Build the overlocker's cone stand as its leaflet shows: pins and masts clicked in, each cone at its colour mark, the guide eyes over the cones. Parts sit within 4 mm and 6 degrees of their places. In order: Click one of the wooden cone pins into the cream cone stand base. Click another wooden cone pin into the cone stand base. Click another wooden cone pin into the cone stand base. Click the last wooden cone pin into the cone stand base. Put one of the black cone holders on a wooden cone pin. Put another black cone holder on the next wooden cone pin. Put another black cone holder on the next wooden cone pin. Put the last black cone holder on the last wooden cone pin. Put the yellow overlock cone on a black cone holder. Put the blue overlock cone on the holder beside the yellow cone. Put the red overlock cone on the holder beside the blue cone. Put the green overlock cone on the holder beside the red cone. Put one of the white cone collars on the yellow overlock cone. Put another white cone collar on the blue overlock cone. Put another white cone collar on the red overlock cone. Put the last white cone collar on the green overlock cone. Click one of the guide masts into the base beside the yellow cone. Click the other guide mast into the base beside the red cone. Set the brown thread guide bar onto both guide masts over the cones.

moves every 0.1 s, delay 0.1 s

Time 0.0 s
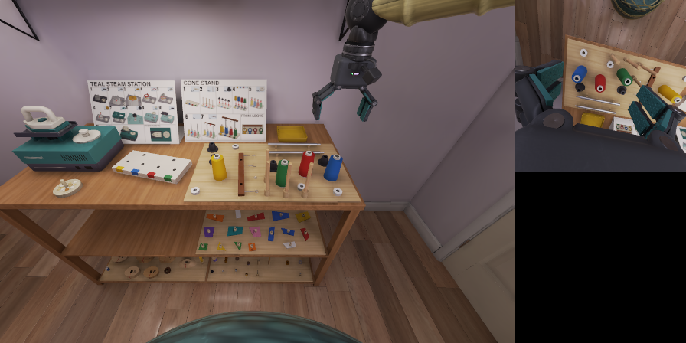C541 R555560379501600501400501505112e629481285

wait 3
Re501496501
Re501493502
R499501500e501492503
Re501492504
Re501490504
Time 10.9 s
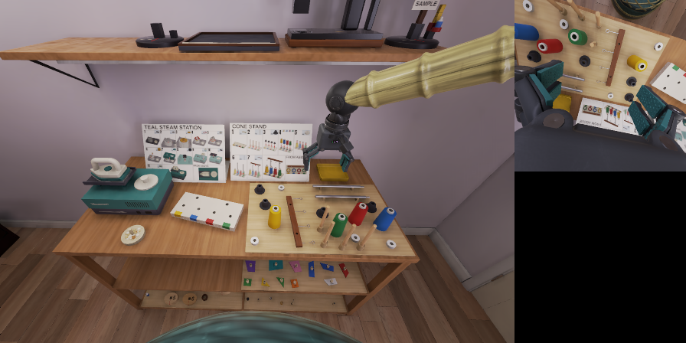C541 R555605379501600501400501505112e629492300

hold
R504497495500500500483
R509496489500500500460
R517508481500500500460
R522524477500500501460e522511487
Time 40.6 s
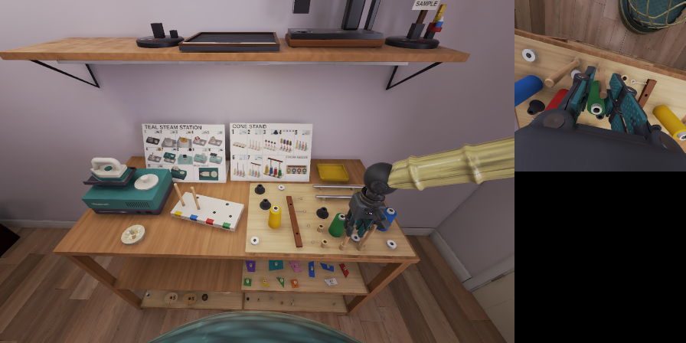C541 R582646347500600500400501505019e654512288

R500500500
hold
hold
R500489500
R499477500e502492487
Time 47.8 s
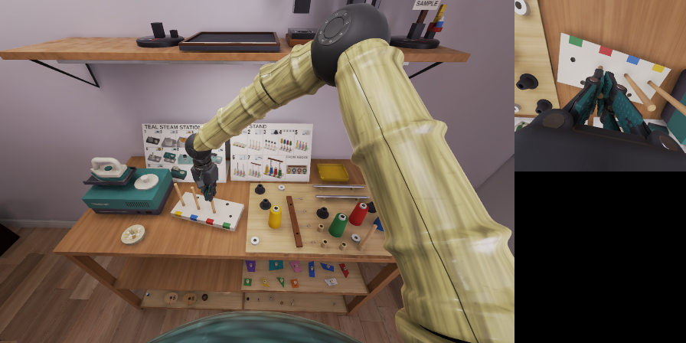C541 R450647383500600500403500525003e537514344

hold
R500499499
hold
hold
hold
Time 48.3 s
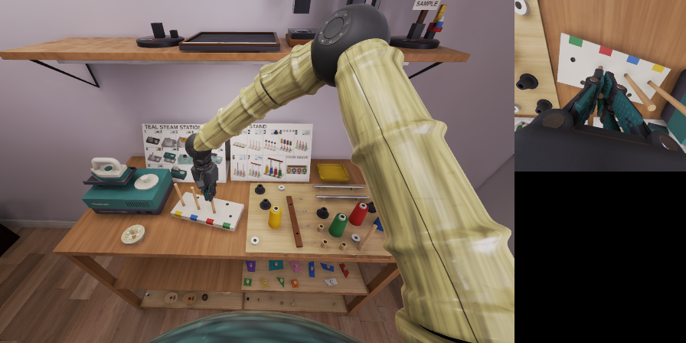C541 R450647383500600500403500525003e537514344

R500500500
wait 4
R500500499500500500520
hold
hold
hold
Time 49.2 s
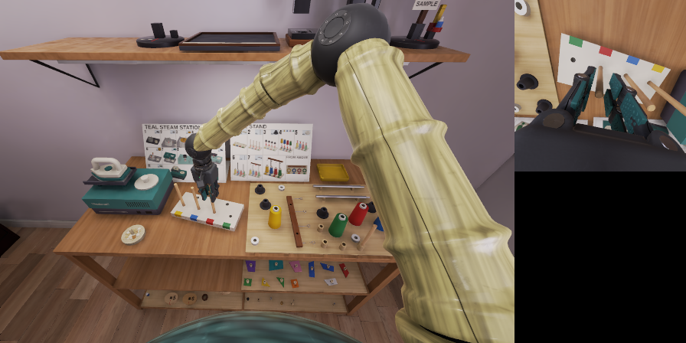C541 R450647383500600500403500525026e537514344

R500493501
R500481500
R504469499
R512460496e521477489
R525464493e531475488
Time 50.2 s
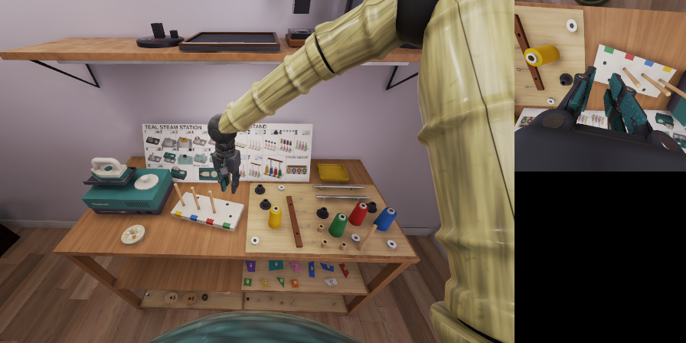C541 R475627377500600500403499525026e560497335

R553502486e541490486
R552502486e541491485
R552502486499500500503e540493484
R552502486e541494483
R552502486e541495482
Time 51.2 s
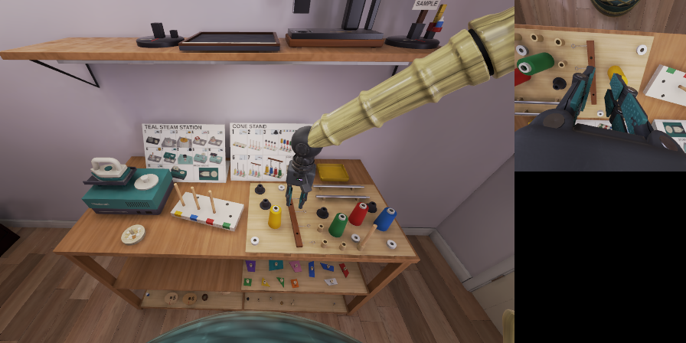C541 R534629363499600500403499524029e607489315

R552502486e540503472
R552502487e540505469
R552503486e539506468
R552502487e538507466
R551501487e537509465
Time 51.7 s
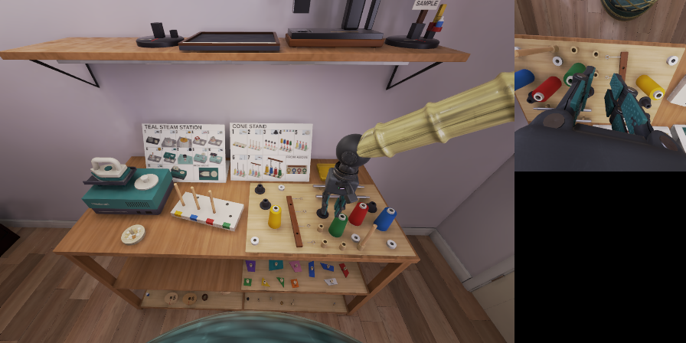C541 R564630356499600500403499524029e630492298

R551502487
R551502487500500500500
R550502487e533514461
R543502489e527514467
R532501493e516509477
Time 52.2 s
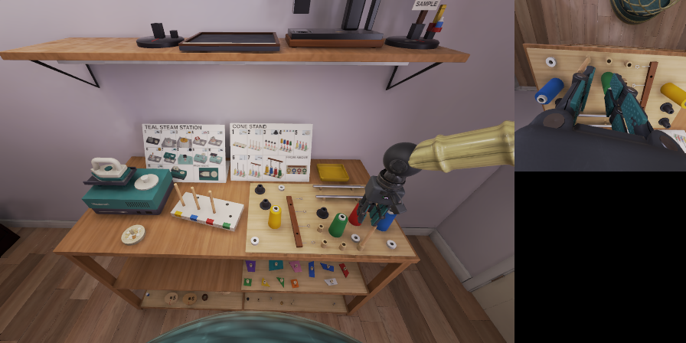C541 R592632349498600501403498525029e651499276

R519500496e507504487
Re501500496
hold
hold
hold
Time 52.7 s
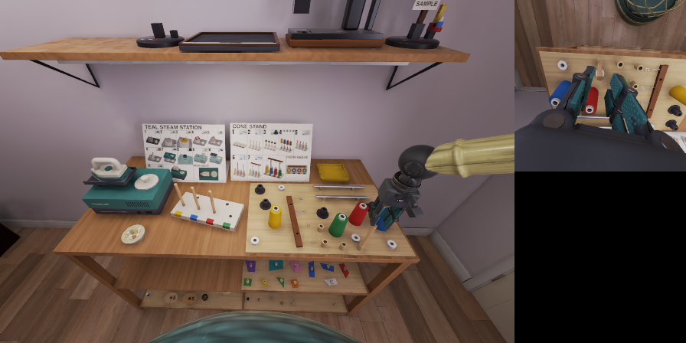C541 R599632348500600500403500525029e657502269

R501508500
R502517499499500499500
R501523499e499508516
R500525500
R500523500
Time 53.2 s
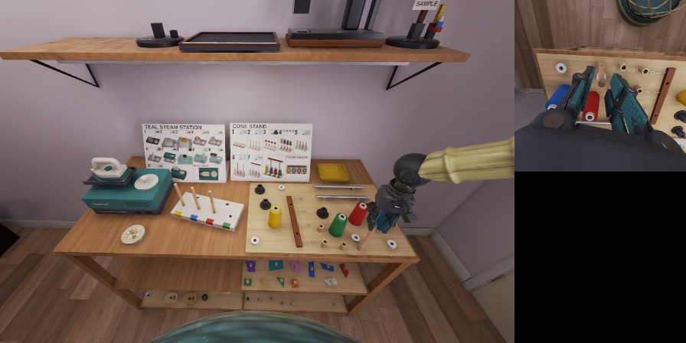C541 R600640347501600499403501525029e656503273

R500517499
R499509499
hold
hold
R500500500500500500471
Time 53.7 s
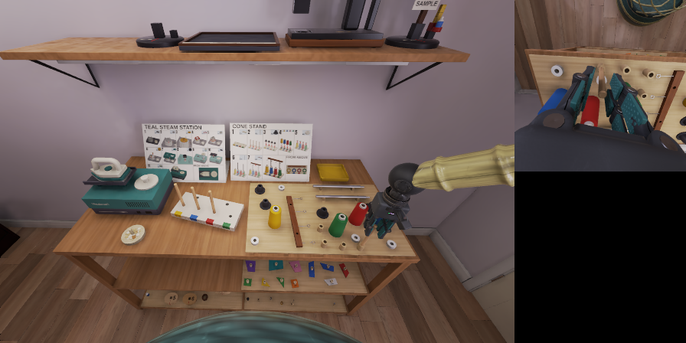C541 R600646347500600499403501524029e655506279

hold
hold
hold
hold
R500499500
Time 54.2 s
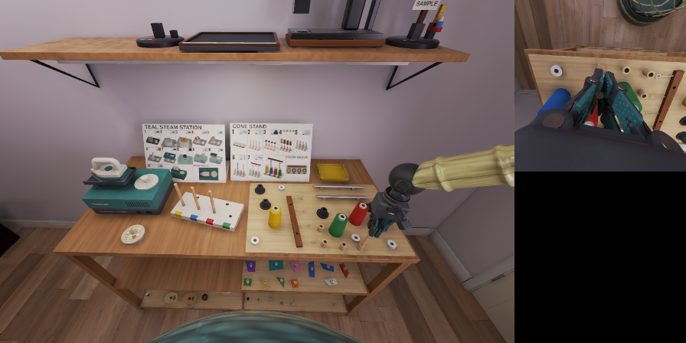C541 R600646347500600499403500524004e655506279

hold
hold
R500488500e501497492
R499475500e502492484
R495461501e499486480
R487455503e494482483
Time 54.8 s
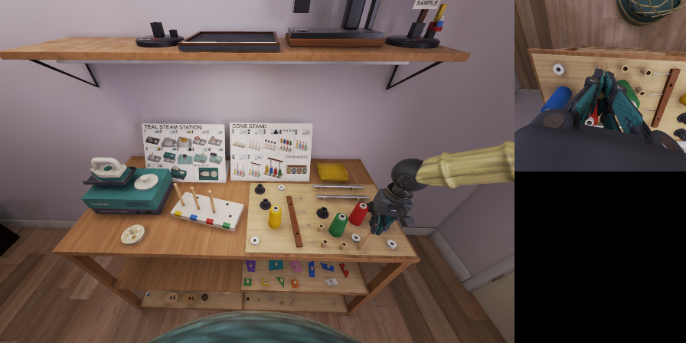C541 R600641347500600499403500525003e656504275

R473459506e486480497
R460468510e478479513
R452478513e472481525
R449485513e469483530
R448490513e467485533
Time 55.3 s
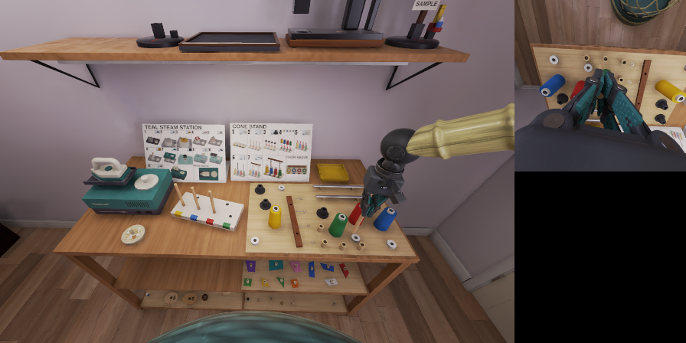C541 R584622351501600499403502525003e646493277

R447493514e465487534
R446495514e463489534
R446496514e463491532
R446497514501500501500e462493531
R447497513e461494530
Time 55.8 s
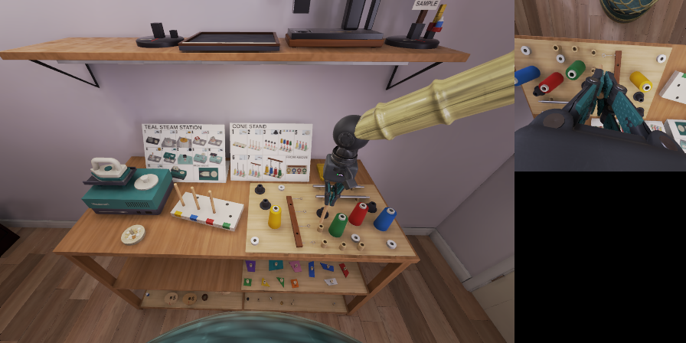C541 R554618358501600499403501524003e625485295

R447496513e461495528
R446496514e461497526
R446497514e460499525
R446496514e460500523
R446496514501500501500e460502522
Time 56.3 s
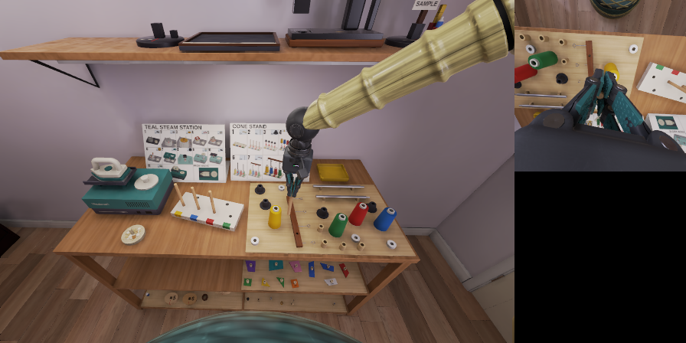C541 R525616365501600499403501524003e602483310

R446497514e460503521
R447498514e459504520
R447499514e459506519
R446504514e458510520
R447511514e456513520
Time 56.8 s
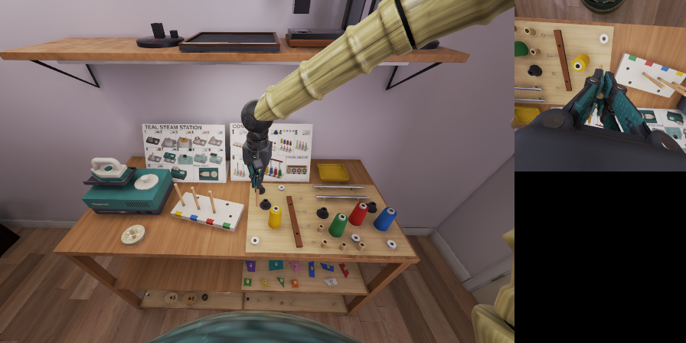C541 R495615372500600500403501524003e579485322

R452522512e457517522
R458530511501500501500e460521522
R469537508e466523520
R481540505e473522517
R490532503e483517512
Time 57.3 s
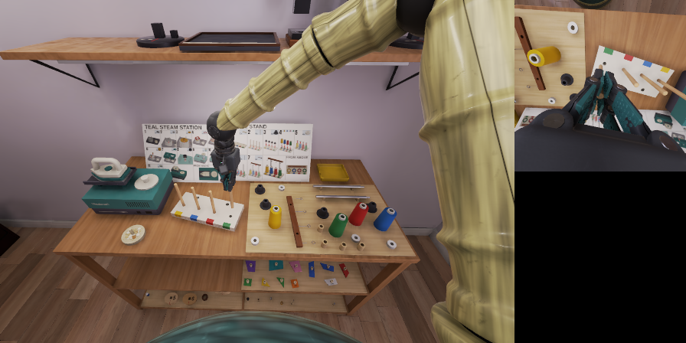C541 R471627378500600499403500524003e556495333

R496522501e490511508
R499513500e495506505
R500508500e497504503
R500505500e499503501
R500503500e499502501
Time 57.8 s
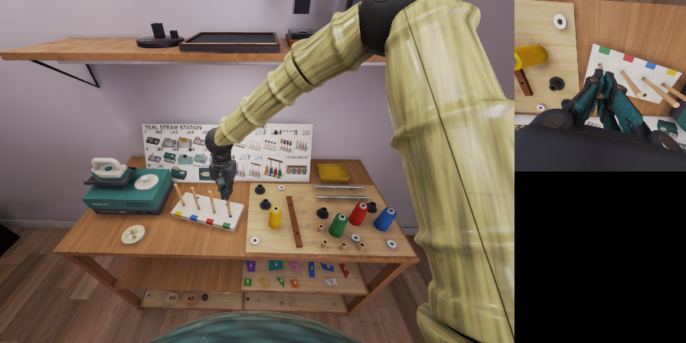C541 R468639378499600500403499524003e550501337

Re500501501
hold
hold
R500501500
R500503500500500499500
R500504501
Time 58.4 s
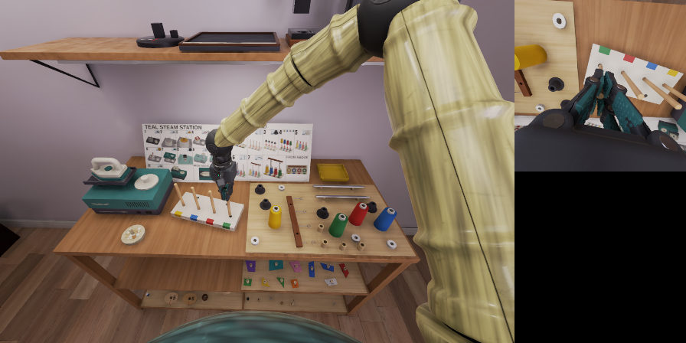C541 R468640378499600500403499524003e550501338

R500505501500500499500
R500505500500497499500
R500505499500492500500
R500505500500488500500
R500505500500487500500e507509506
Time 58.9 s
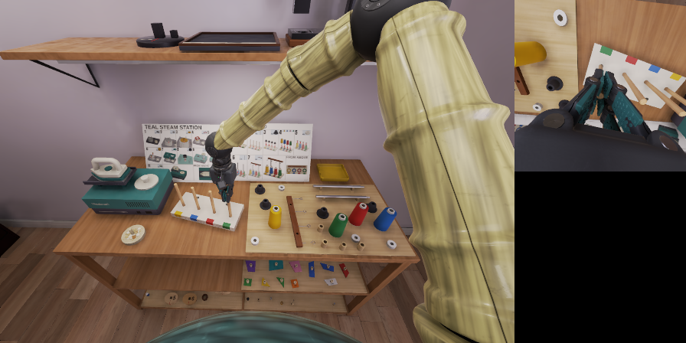C541 R468643379501600500402501519003e549503339

R500506500500490500500
R500507500
R500507500
R500506500
R500506500
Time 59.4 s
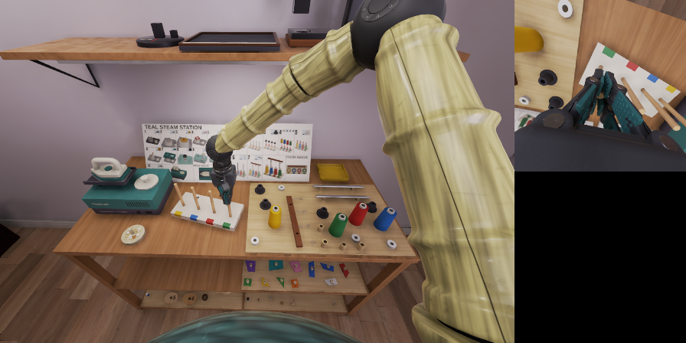C541 R468645379501600500400501505003e550506341

R501508500
R500510500
R500511500
R500510500
R501513499
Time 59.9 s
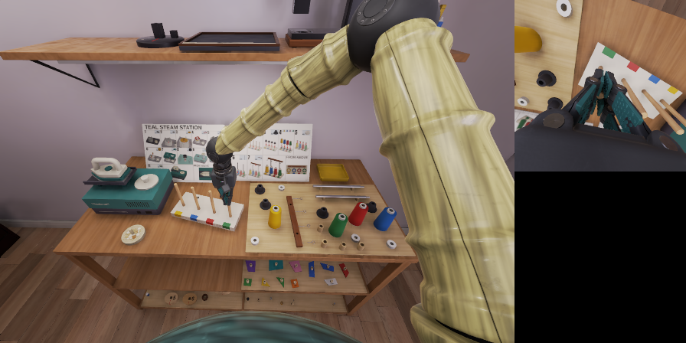C541 R468647379501600500400501505003e549507342

R500501501500500500500
R500501501
hold
R500501499
hold
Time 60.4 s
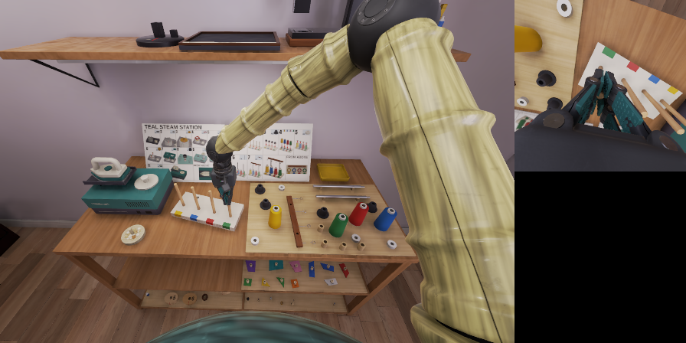C541 R468647379501600499400501505003e549507341

hold
R500501500
R501499499501500500500
R501497499
R500497500
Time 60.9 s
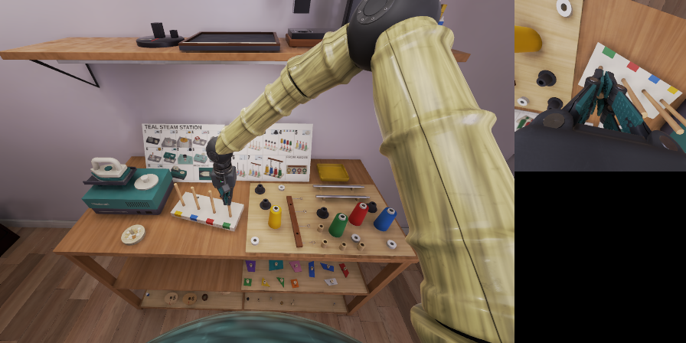C541 R468647379500600500400500505003e549506341

hold
hold
hold
R500499499
hold
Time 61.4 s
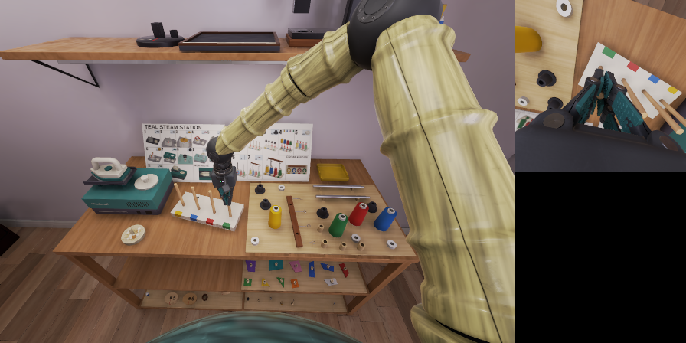C541 R468647378500600500400500505003e549506341

hold
hold
R500500500
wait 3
R500500500500500500520
hold
hold
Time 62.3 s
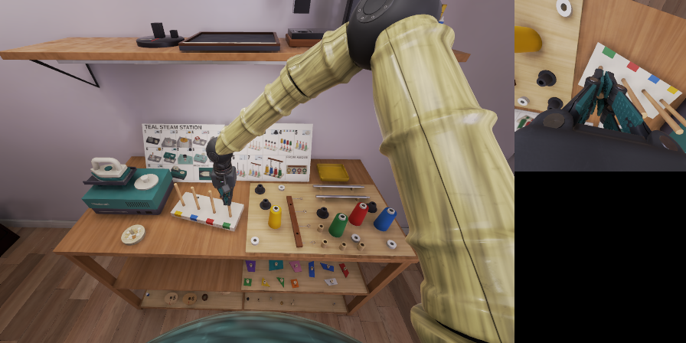C541 R468647379500600500400500505007e549506341

hold
R500497499
R500487499
R501476501
R504466503499501500503e517487492
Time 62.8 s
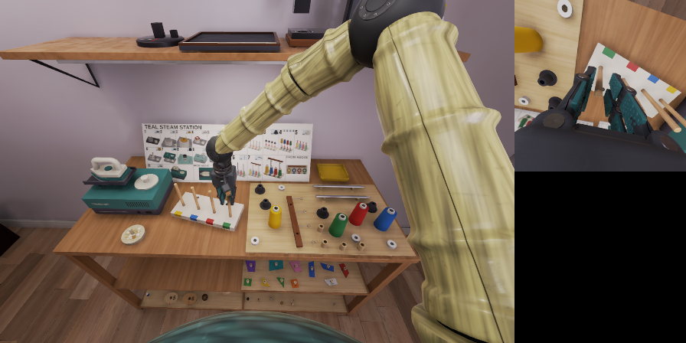C541 R468645378500600500400500505026e549505340

R511466506497502500507
R524483515496503500500
R535504521495504501507
R538518523494505501500e534524513
R538522524494505501506
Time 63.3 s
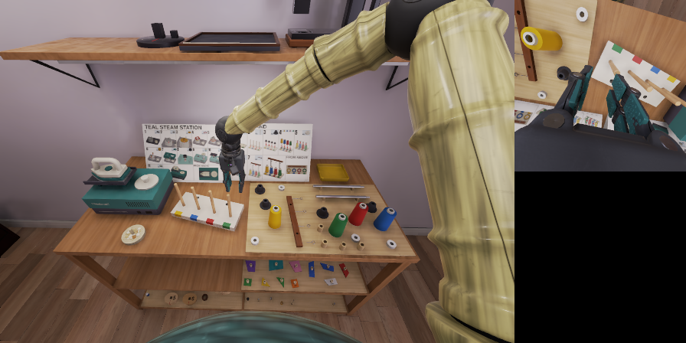C541 R478634385500600495400500509041e562503339

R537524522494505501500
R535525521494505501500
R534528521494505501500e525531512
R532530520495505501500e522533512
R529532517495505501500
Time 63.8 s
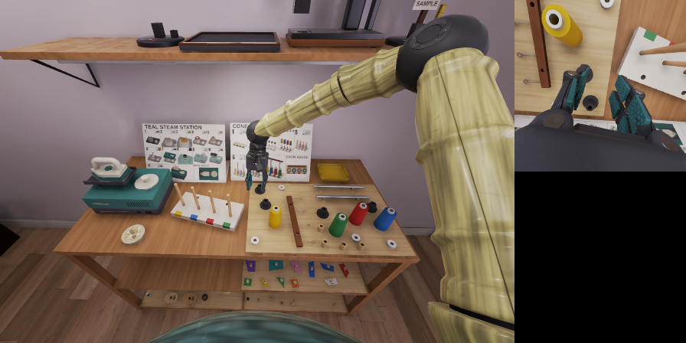C541 R499647398497599483402500519047e578519346

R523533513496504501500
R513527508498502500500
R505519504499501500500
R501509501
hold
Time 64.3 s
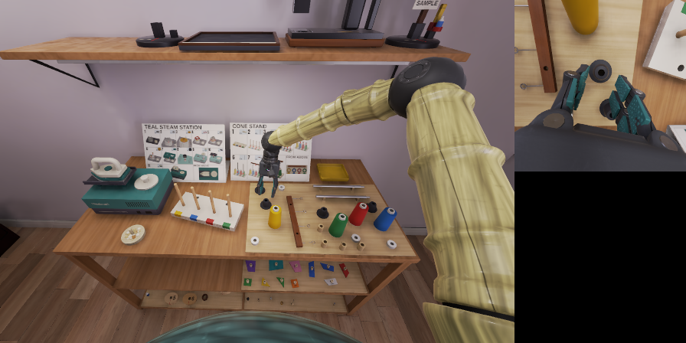C541 R509663404494597477403500525047e582533351

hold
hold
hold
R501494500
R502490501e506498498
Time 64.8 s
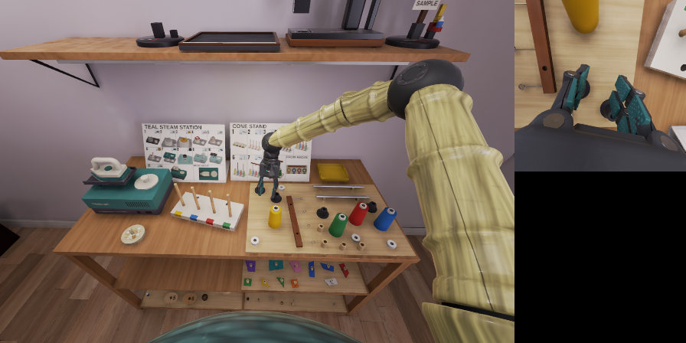C541 R509663404494597477403500525047e582533351

R507497505e507504500
R512508509
R511512508
R507509505
R503504502
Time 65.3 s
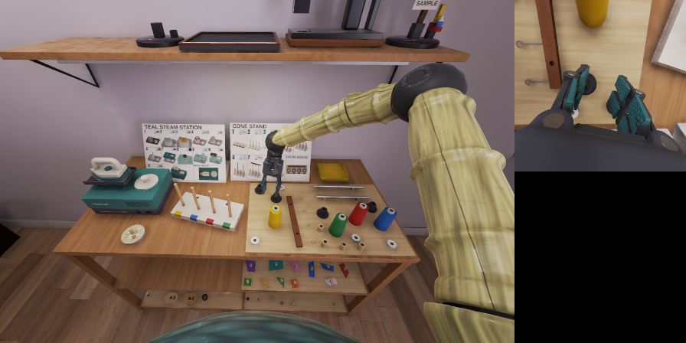C541 R513664407494597477403500525047e585535351

hold
R500500500
hold
R500499500
R501493501500497500500
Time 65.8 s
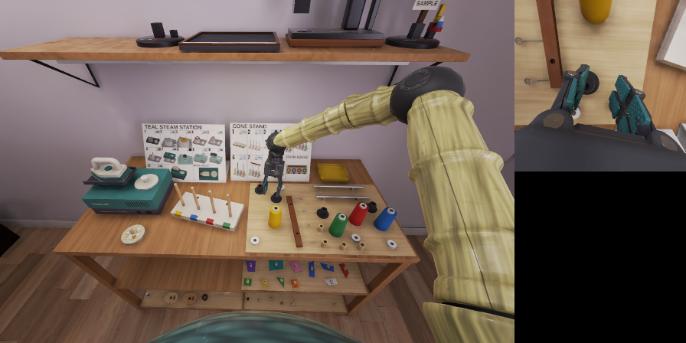C541 R514665408494597477403500525047e585536351

R504489503499494500500
R509494509499491500500
R513504513500488500500
R513508512500489500500
R510507509500493500500
